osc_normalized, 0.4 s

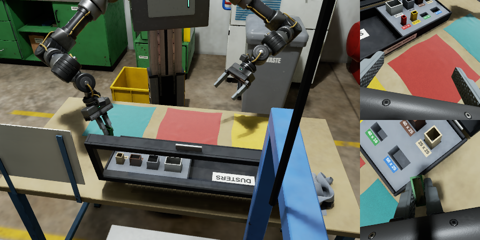R 524 -334 137, 30 29 -91, 69 -72 0, 15. L 457 167 219, 28 -77 -57, -94 -34 0, 110. Base. Camera 1502 -243 884, -79 16 -60, 20 98 0

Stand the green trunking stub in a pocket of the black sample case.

[0.120, 0.416, -0.016, -0.010, 0.000, 0.407, 0.79, 0.000, 0.000, 0.000, 0.000, 0.000, 0.000, -1.00, 0.000, 0.000, 0.000]
